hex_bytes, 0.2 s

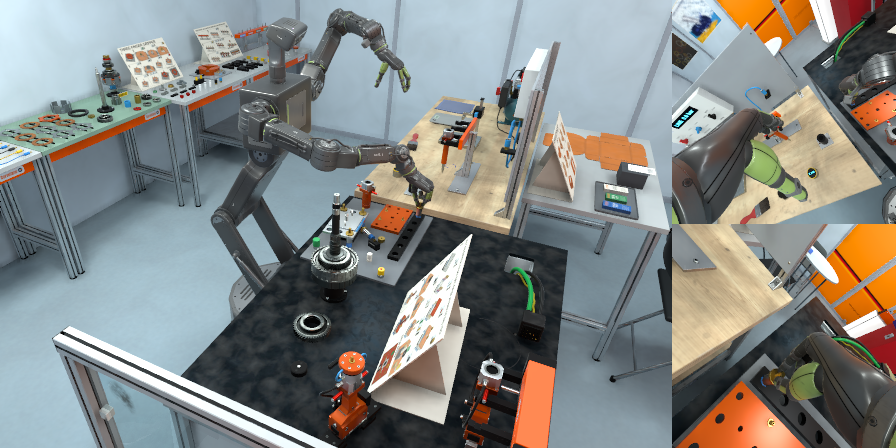R 345 901 1574, -1 100 0, 99 1 -16, 0, tips 15 37 124, 16 57 125, 7 44 69, -10 40 61, -21 40 55. L 232 553 1875, 0 100 0, -92 0 40, 96, tips 15 12 123, 21 -106 124, 4 -106 125, -13 -107 122, -28 -104 102. Base. Camera 1834, 2 54 84, 100 -3 0

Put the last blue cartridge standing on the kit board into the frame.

800800800800800800FEA8008008008008008008008017E98008007EF800800800800800800800800800000800800800800800800800800800800800800800800800800800800
